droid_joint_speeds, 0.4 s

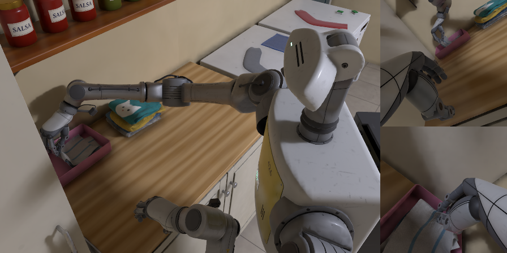R joints 49 43 -28 66 87 -61 -45, 797 -305 77, 16 15 -98, 56 80 21, 0, tips 18 48 132, 27 60 136, 5 59 136, -11 52 132. L joints 24 22 -74 141 -17 -92 54, 398 -33 90, 27 -15 -95, -82 48 -31, 59, tips 13 -13 134, 25 -89 135, 7 -89 135, -12 -89 131. Torso joints 769. Base. Camera 267 475 915, 5 -74 -67, -100 -6 0

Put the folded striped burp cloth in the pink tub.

[0.08, -0.10, -0.08, -0.16, -0.07, -0.01, -0.02, 1.00, 0.000, 0.000, 0.000, 0.000, 0.000, 0.000, 0.000, 0.000, 0.000, 0.000, 0.000, 0.000, 0.00, 0.00, 0.00, 0.00, 0.00, 0.00, 0.00, 0.43, 0.000, 0.000, 0.000, 0.000, 0.000, 0.000, 0.000, 0.000, 0.000, 0.000, 0.000, 0.000, 0.000, 0.000, 0.000, 0.000]
